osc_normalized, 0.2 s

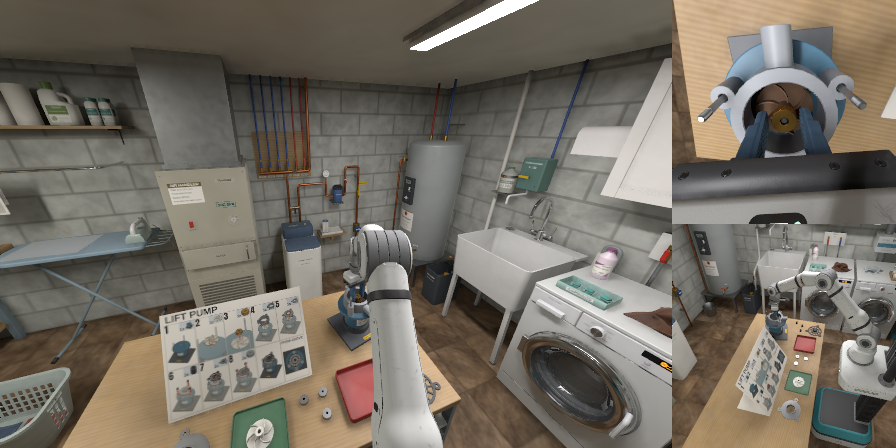R 665 -187 164, 0 0 -100, -24 97 0, 34. Base. Camera 12 121 780, 87 -29 -39, -32 -95 0

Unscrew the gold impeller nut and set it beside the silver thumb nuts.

[0.001, 0.000, 0.002, 0.001, 0.001, -0.344, 1.00, 0.000, 0.000, 0.000]
